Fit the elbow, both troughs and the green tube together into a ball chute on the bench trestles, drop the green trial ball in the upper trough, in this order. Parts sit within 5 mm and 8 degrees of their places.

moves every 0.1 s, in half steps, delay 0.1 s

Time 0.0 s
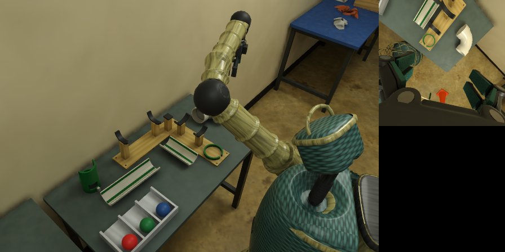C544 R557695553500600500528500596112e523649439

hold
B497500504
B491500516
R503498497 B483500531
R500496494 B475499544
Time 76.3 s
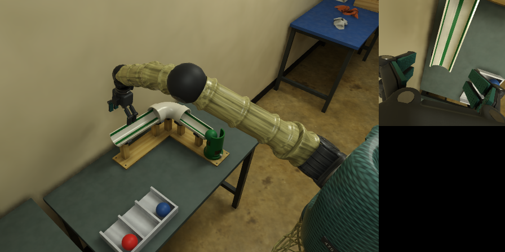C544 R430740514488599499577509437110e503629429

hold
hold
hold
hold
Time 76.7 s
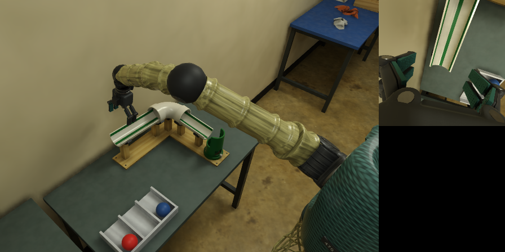C544 R430740514488599499577509437110e503629429

hold
hold
hold
hold
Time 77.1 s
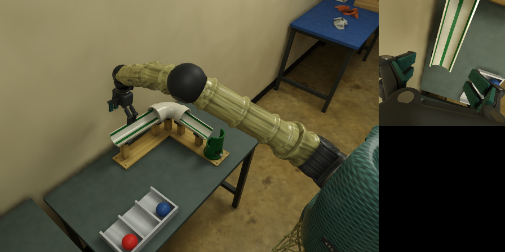C544 R430740514488599499577509437110e503629429

hold
hold
hold
hold
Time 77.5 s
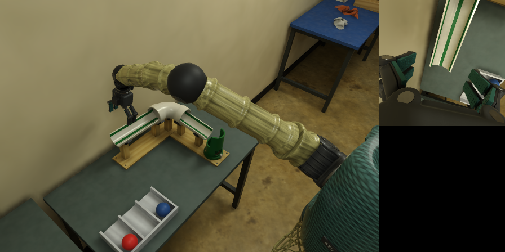C544 R430740514488599499577509437110e503629429

hold
hold
hold
hold
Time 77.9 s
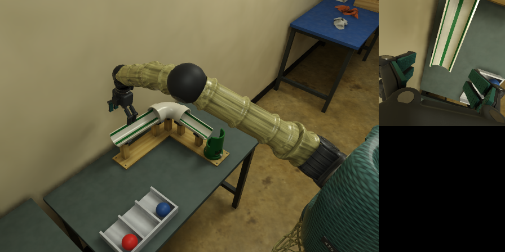C544 R430740514488599499577509437110e503629429

hold
hold
hold
hold
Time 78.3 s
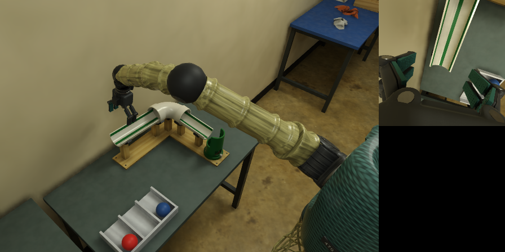C544 R430740514488599499577509437110e503629429

hold
hold
hold
hold
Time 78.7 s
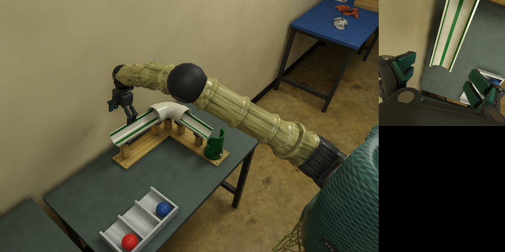C544 R430740514488599499577509437110e503629429

hold
hold
hold
hold
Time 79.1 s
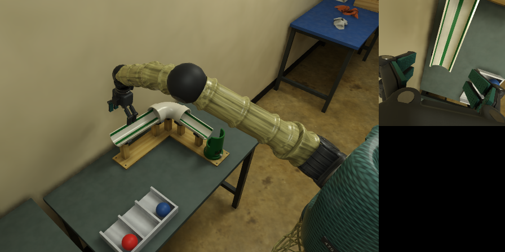C544 R430740514488599499577509437110e503629429

done
